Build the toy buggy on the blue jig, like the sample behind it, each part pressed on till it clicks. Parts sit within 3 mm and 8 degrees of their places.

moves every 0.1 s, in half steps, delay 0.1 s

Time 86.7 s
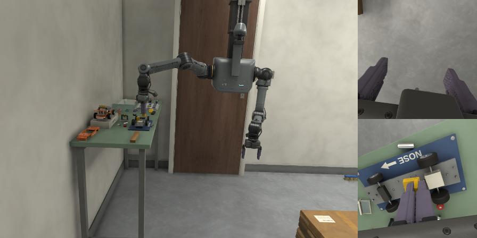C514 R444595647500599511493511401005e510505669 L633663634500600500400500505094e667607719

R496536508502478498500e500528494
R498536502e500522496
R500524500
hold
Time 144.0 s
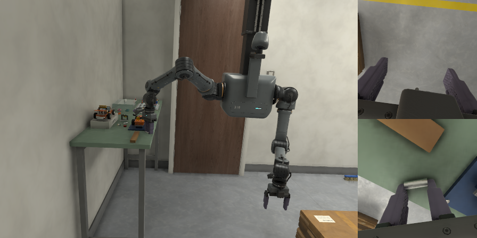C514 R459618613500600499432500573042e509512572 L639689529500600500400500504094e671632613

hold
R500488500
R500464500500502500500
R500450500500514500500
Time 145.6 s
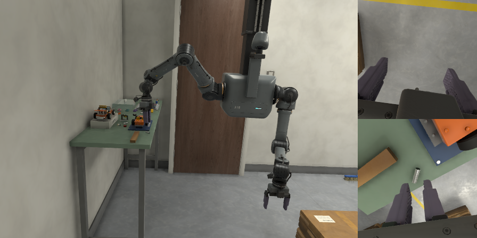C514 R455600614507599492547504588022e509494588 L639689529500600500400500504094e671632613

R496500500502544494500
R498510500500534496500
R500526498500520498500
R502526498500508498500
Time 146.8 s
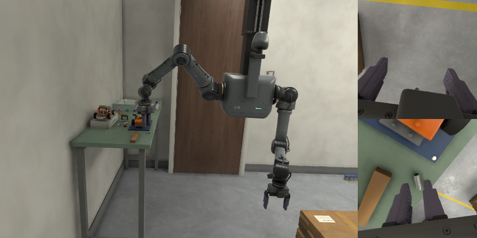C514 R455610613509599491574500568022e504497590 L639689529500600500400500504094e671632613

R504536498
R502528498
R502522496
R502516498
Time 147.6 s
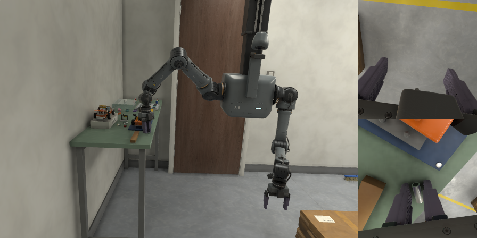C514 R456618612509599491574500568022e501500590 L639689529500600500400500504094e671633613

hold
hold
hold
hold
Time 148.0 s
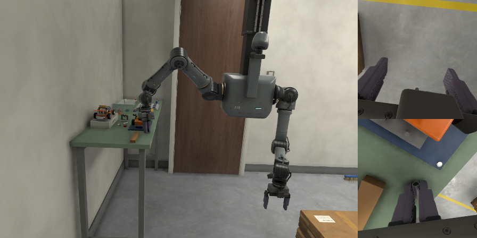C514 R456618612509599491574500567010e501500590 L639689529500600500400500504094e671633613

hold
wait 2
R500480500
R498460502
R494442506508502506500
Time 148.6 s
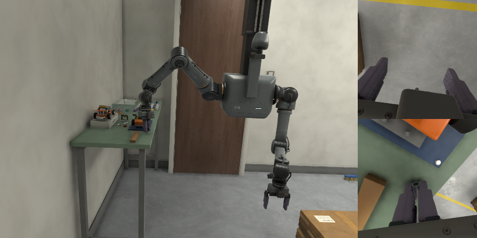C514 R456614612509599491574500568010e503498590 L639689529500600500400500504094e671633613

R489432515519502513500
R479440525533504520500
R472456533545506528500
R468470538552506534500
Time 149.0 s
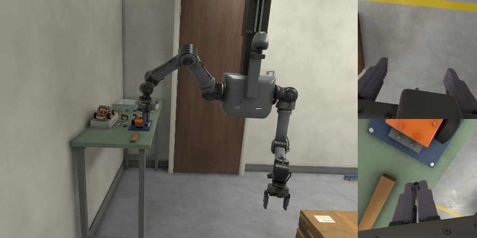C514 R451601618493599514576496565010e518498577 L639689529500600500400500504094e671633613

R468478540552508536500
R468478540552508536500
R468476538550506538500
R468476538550504538500
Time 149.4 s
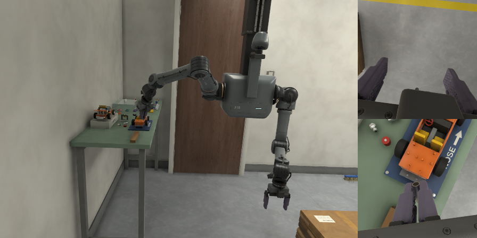C514 R444595626470580551581493558010e532515560 L639689529500600500400500504094e671633613

R470476535550504538500
R470476533550504538500
R472476533548502538500
R473482529544502536500e517618485
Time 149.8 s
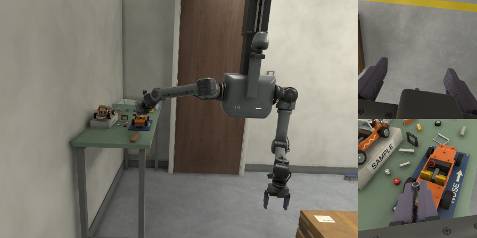C514 R437590634454544577585496553010e539542551 L639688529500600500400500504094e671633613

R477494525540502532500e510608498
R483512521531502527500
R489530513523500519500
R494538506512500509500
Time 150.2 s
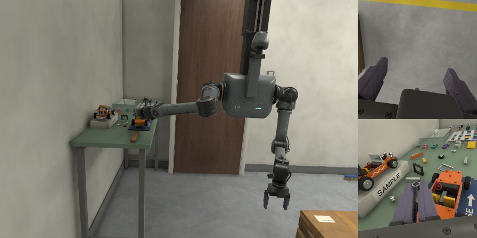C514 R434592639449514585586500552010e540563552 L639689529500600500400500504094e671632613

R498534502
R498518500
R500506500
hold
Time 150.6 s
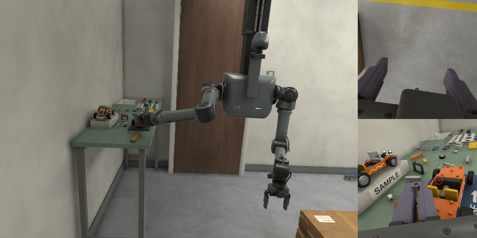C514 R433597639449512585586500552010e540567552 L639689529500600500400500504094e671632613

R500500500
hold
R500502500
R500506498500500498500
R498510498
R498510500
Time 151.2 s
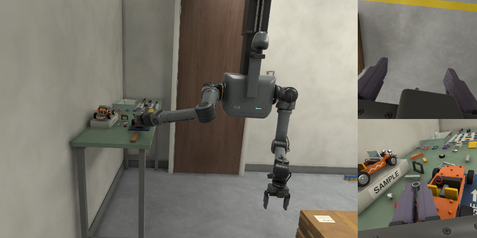C514 R433598639449513585586499552010e539567553 L639689529500600500400500504094e671632613

R500510500
R500510500
hold
R502506500
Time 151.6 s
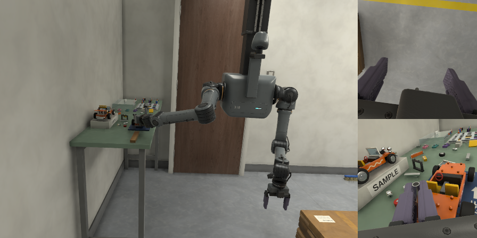C514 R433599639449512585586499551010e539568553 L639688529500600500400500504094e671632613

hold
hold
R502510500496500496500
R504514500496500494500
R506518498496500494500
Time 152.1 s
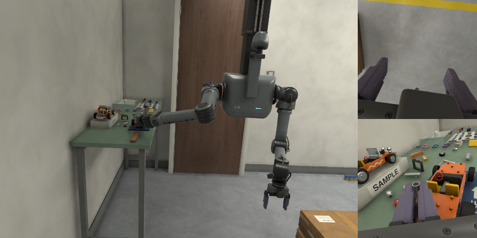C514 R433599639449513585586499551010e539568553 L638689529500600500400500504094e671632613

R506522498494500494500
R506524498
R508524498
hold
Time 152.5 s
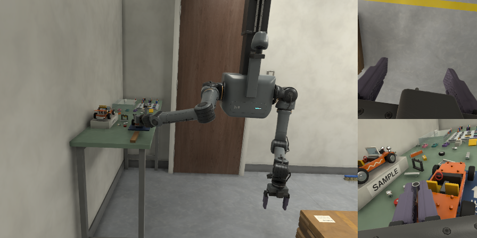C514 R433600639449513585586500551010e539568553 L638689529500600500400500504094e671632613

hold
R504516498496500494500
R504510500498498496500
R502504500500498500500
R502500500500500500510
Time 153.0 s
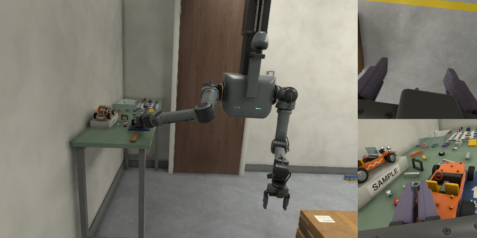C514 R433600639449513585586499552010e539568553 L638689529500600500400500504094e671632613

R500500500500500500506
hold
hold
R502498498 L500500500
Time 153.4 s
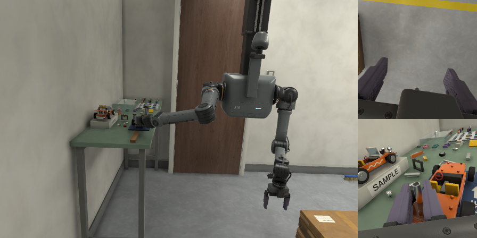C514 R433600639449512585586500552016e539568553 L639688529500600500400500504094e671632613

R511490481
R520478467496500500500
R513466475478502503500
R498458496458504506506
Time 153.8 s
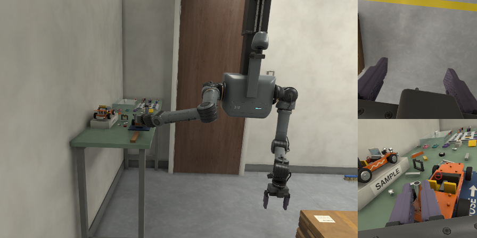C514 R436596634448515584585502552016e543561551 L639688529500600500400500504094e671632613

R481464519446508509500
R472478533440512509500
R472490537440516509500
R474498535440518507500e420380548
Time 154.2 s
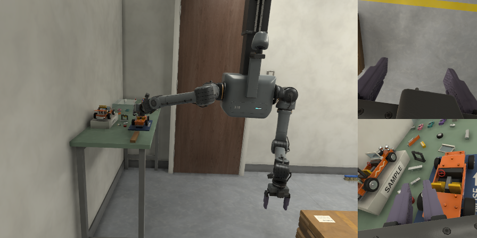C514 R432590639452546575588528539022e529535554 L638688529500600500400500504094e671632613

R474502533442520505500e419382564
R474504533442522505500
R471502531442524503500
R473502531444528499500
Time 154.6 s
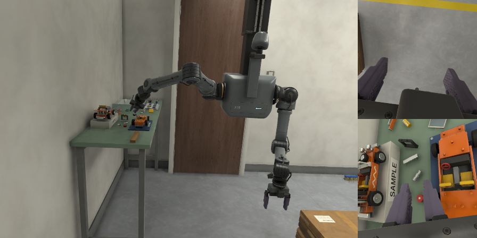C514 R426590646460574555590543508022e512510572 L639688529500600500400500504094e671632613

R474500533446530495500
R473500531448530492500
R473502531447532490500
R475506529449534488500
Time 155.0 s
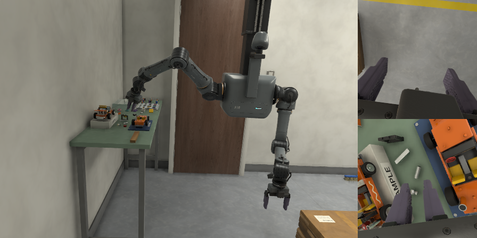C514 R420590653474592528589534470022e497496600 L639688529500600500400500504094e671632613

R477514529453534486500e448490637
R477524527457532486500e446520619
R481538521463528486500e446544595
R485548515473522487500e451554572
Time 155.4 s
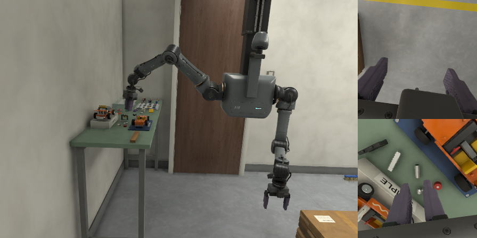C514 R415594660487599499579510440022e486499626 L639688529500600500400500504094e671632613

R490548506486512493500e466548536
R496542498e476536503
R500524496e488520493
R500508498e496506496
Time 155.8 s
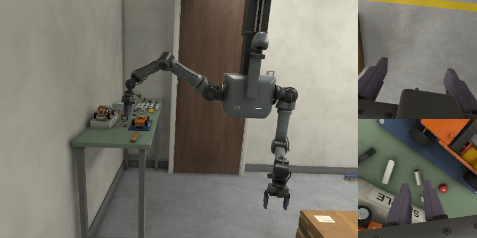C514 R413604661492599490575500433022e480507630 L639688529500600500400500504094e671632613

Re500500498
hold
hold
hold
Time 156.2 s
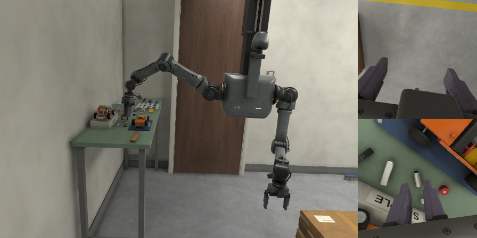C514 R413604661491599490575500434022e480507630 L639688529500600500400500504094e671632613

R498514498e492516494
R496530498e484530491
R498540496e484532493
R498540496498502500500e486530495
